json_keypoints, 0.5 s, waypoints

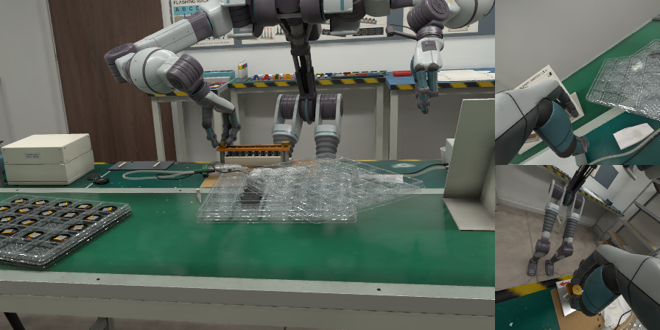R 534 -118 85, 0 1 -100, -83 56 0, 19, tips 21 38 153, 34 76 155, 9 79 154. L 580 480 208, 1 0 -100, -98 -17 -1, 30, tips 22 -23 153, 22 -92 155, 9 -54 92. Base. Camera 1962 519 441, -90 -35 -27, -34 94 -6
{"right": {"points": [534.2, -118.5, 205.4, 550.4, -128.7, 85.3, 518.1, -106.7, 85.5], "thumb": [21.5, 37.9, 153.0], "index": [33.9, 76.1, 155.0], "middle": [9.4, 78.7, 154.3]}, "left": {"points": [578.6, 480.0, 327.9, 555.3, 475.8, 207.7, 604.3, 484.5, 208.2], "thumb": [21.7, -23.3, 153.2], "index": [21.7, -92.5, 154.8], "middle": [8.5, -54.5, 92.4]}, "base": [0.0, 0.0, 0.000]}

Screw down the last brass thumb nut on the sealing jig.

{"right": {"points": [534.4, -118.8, 205.1, 540.3, -134.3, 85.0, 527.9, -101.9, 85.2], "thumb": [21.6, 39.9, 152.3], "index": [33.5, 72.5, 154.4], "middle": [9.6, 78.4, 154.3]}, "left": {"points": [578.6, 480.0, 328.0, 555.2, 475.8, 207.8, 604.5, 484.5, 208.3], "thumb": [21.6, -23.4, 153.2], "index": [21.6, -92.4, 154.9], "middle": [8.4, -54.0, 91.9]}}
